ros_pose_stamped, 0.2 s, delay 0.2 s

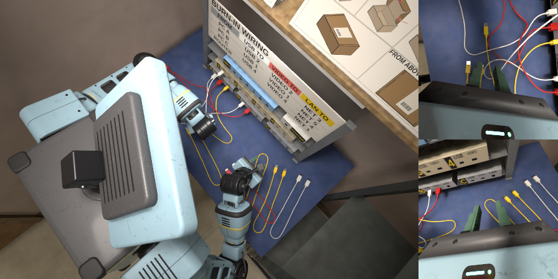R 454 -203 144, 76 -1 -65, 1 -100 2, 33. L 394 118 91, 18 47 -86, 94 -34 1, 26. Base. Camera 168 -220 1166, 19 21 -96, 76 -65 0
right_pose: {position: {x: 0.4539, y: -0.2030, z: 0.1442}, orientation: {x: 0.909, y: 0.006, z: 0.416, w: 0.006}}
right_gripper: {position: 0.0329}
left_pose: {position: {x: 0.3943, y: 0.1185, z: 0.0913}, orientation: {x: -0.789, y: -0.556, z: -0.218, w: 0.146}}
left_gripper: {position: 0.0258}
base: {forward: 0.0000, left: 0.0000, turn_left: 0.000}

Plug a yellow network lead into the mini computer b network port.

right_pose: {position: {x: 0.4540, y: -0.2027, z: 0.1444}, orientation: {x: 0.909, y: 0.006, z: 0.416, w: 0.006}}
left_pose: {position: {x: 0.3789, y: 0.1087, z: 0.0476}, orientation: {x: -0.765, y: -0.591, z: -0.208, w: 0.154}}
